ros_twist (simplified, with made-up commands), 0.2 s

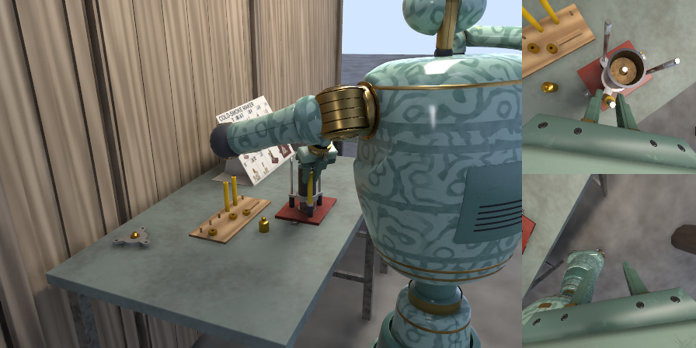R 421 -327 333, -1 0 -100, 17 -99 0, 48. L 420 158 144, 43 3 -90, 5 -100 0, 24. Base. Camera -775 661 654, 90 -26 -36, -29 -96 -4

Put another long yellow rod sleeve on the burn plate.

right_twist: {linear: {x: 0.000, y: 0.000, z: 0.000}, angular: {x: 0.00, y: 0.00, z: 0.00}}
right_gripper: {position: 0.048}
left_twist: {linear: {x: -0.003, y: 0.001, z: 0.064}, angular: {x: 0.00, y: 0.00, z: 0.00}}
left_gripper: {position: 0.024}
cmd_vel: {linear: {x: 0.000, y: 0.000}, angular: {z: 0.00}}
